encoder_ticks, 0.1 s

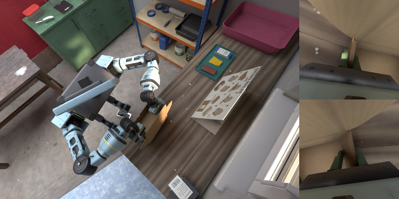R joints 145 29 -92 106 83 -89 83, 572 -106 850, 38 -4 -93, -12 -99 0, 37. L joints 142 32 -92 106 71 -79 69, 618 106 846, 54 -6 -84, -12 -99 0, 9. Torso joints 204. Base. Camera 786 -182 1841, -28 32 -91, 88 45 -12
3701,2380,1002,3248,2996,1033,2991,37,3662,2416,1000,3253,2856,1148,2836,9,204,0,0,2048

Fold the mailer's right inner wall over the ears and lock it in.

3699,2393,997,3259,2992,1041,2987,23,3659,2418,979,3262,2837,1169,2852,0,204,0,0,2048
